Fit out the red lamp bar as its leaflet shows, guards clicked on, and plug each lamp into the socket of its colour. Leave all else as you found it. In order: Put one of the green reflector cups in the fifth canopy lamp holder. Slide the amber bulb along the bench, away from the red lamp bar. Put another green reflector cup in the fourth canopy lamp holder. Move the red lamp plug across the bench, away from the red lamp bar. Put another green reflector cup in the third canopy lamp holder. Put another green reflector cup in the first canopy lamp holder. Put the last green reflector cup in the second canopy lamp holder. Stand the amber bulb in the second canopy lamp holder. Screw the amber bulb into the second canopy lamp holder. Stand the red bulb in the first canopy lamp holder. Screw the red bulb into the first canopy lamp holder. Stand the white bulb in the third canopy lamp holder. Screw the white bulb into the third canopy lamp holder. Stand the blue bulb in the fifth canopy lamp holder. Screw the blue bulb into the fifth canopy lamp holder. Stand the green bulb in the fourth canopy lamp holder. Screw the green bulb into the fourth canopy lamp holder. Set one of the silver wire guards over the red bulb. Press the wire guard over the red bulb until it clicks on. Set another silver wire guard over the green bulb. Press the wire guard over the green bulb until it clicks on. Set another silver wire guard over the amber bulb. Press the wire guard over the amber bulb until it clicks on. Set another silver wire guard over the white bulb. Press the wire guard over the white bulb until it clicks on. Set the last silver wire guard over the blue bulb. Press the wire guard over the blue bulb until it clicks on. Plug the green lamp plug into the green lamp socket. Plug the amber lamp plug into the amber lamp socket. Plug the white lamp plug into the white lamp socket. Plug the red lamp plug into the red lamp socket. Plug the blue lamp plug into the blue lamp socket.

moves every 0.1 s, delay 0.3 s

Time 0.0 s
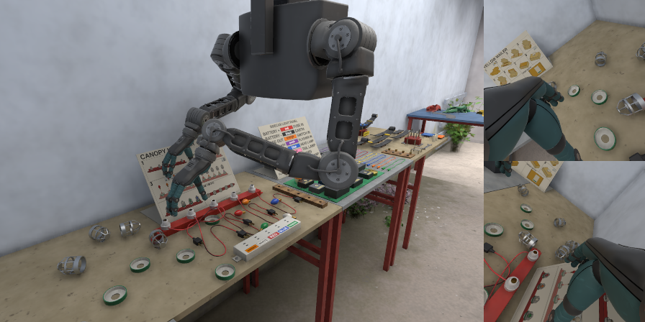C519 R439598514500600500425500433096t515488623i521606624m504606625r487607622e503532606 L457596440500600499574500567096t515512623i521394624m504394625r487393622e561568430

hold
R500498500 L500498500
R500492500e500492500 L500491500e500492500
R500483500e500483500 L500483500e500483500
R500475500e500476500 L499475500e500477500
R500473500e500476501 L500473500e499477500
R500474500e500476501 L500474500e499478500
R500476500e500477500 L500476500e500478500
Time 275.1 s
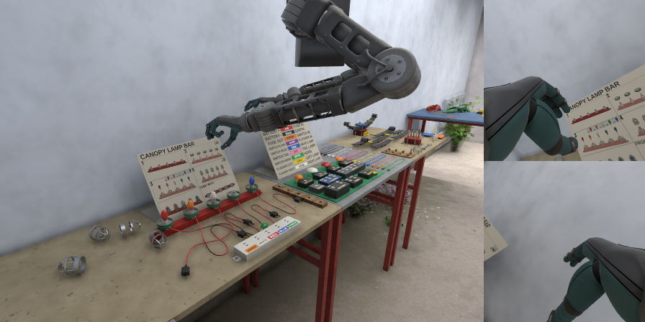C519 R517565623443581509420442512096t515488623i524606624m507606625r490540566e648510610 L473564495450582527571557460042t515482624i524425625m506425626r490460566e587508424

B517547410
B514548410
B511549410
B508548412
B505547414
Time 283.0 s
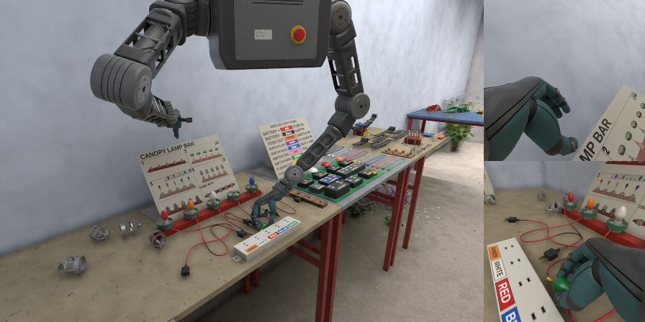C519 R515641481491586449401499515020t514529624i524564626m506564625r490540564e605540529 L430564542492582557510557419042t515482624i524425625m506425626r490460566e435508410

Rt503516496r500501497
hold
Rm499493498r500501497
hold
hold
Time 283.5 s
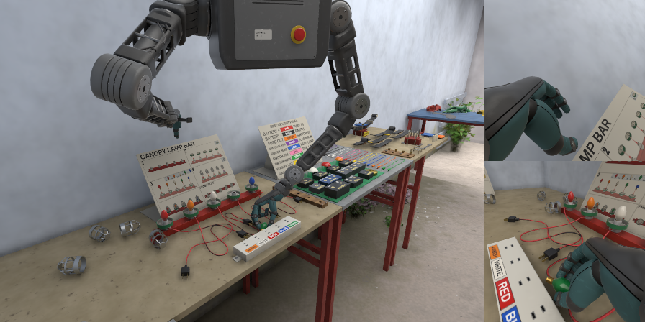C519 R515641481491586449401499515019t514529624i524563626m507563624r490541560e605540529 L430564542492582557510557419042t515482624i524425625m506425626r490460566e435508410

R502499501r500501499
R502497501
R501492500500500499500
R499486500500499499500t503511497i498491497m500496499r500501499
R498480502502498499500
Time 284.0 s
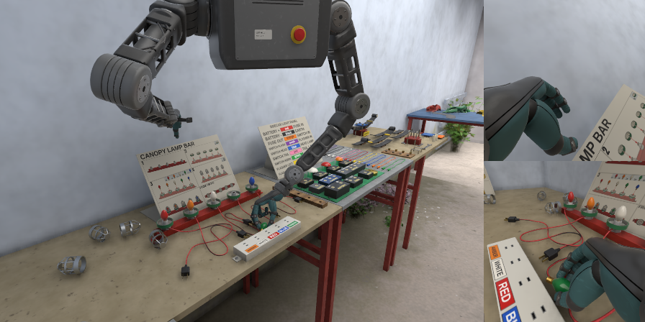C519 R516641481492586449401499515019t514529624i524563626m506563625r490542557e605539528 L430564542492582557510557419042t515482624i524425625m506425626r490460566e435508410

R496476506506496498500
R492472510510493496500
R489471515515490494500
R484472523521487492500
R481473528525486492500
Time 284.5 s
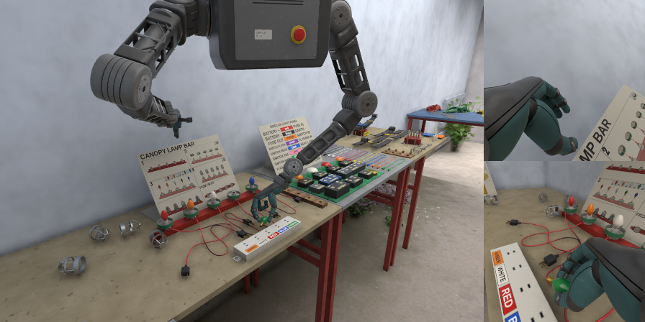C519 R515634482495588452401500512020t515528624i524563626m506563625r490543555e611537524 L430564542492582557510557419042t515482624i524425625m506425626r490460566e435508410

R478476532527485492500t502513497i499490497
R478480535529485492500t501512497i499491497
R477485536530486494500
R476489536530487495500i498490497
R477494537530487497500i498491497
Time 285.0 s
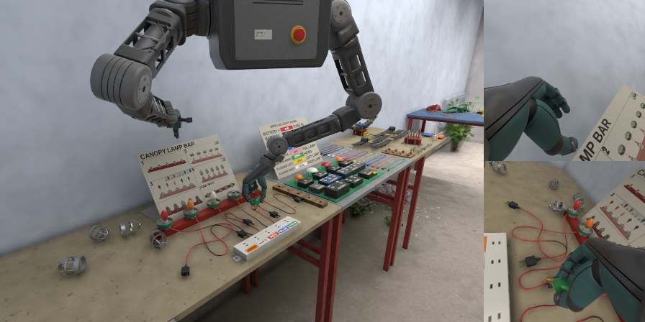C519 R508621495512598487401511493020t515528624i524563626m506562625r490543555e610538518 L430564542492582557510557419042t515482624i524425625m506425626r490460566e435508410

R477496538530488499500t503512497
R479500537529489500500
R480503536528491502500
R483506531524492503500e485503507
R487508525519494503500i498490497e488502507
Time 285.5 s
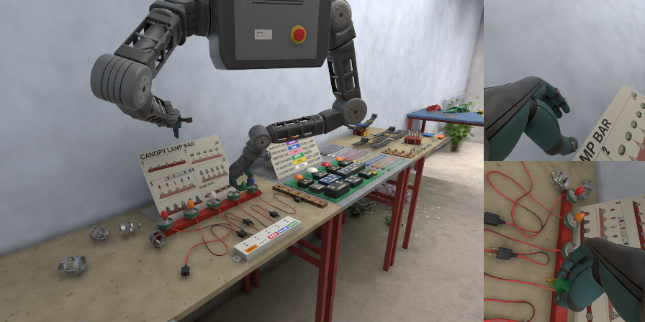C519 R496615516515590541405524481020t514528624i524563625m506563625r490543555e598543520 L430564542492582557510557419042t515482624i524425625m506425626r490460566e435508410

R491507518513496503500
R493504512509497502500
R497502505
hold
R500500500500500501500
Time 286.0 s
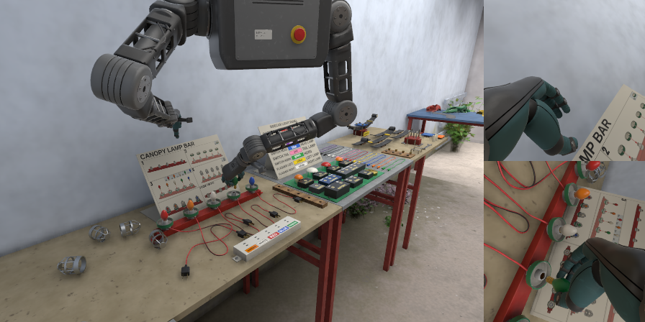C519 R487617531504568573406527480020t514528624i524563625m506563625r490543555e591545522 L430564542492582557510557419042t515482624i524425625m506425626r490460566e435508410

hold
hold
hold
R500501500500498500500
R500501499500495500500
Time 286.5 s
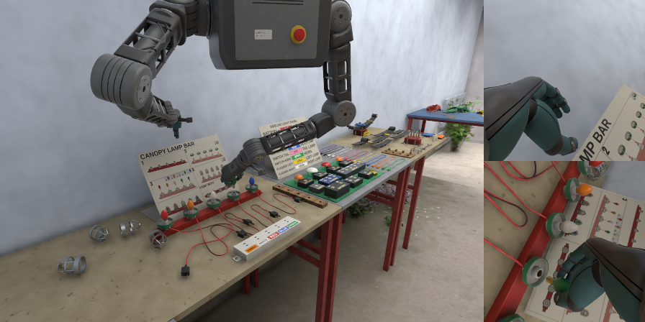C519 R486617533502565576406527480020t515528624i524563626m506563625r490543555e590545523 L430564542492582557510557419042t515482624i524425625m506425626r490460566e435508410

R501501499501491499500
R501502499501488499500
R501504499501486499500
R501506499501485500500
R501509499501488500500t501511497
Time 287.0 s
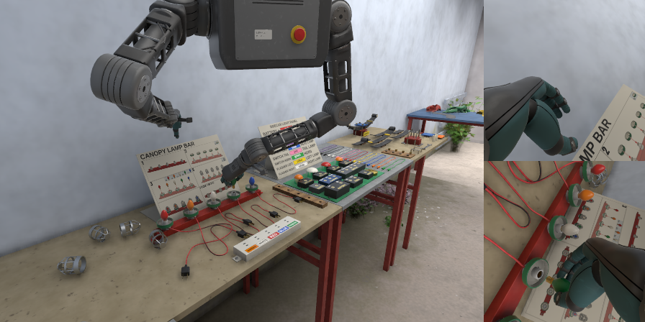C519 R486617532496565576408528472020t515528624i524563626m506563625r490543555e591544524 L430564542492582557510557419042t515482624i524425625m506425626r490460566e435508410

R501511500501492500500
R500512499500496500500
R499511499
R500509500
R499506500500500500500
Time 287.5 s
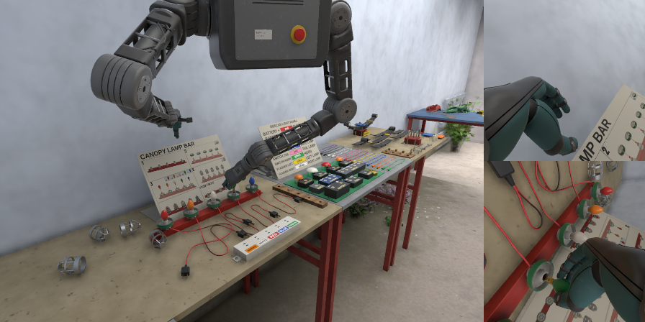C519 R486621532481563575416529455020t514528624i523563625m506562625r490543555e593543530 L430564542492582557510557419042t515482624i524425625m506425626r490460566e435508410

hold
hold
Rt502514497m500498499
hold
Rt502515496i499490497m500497499
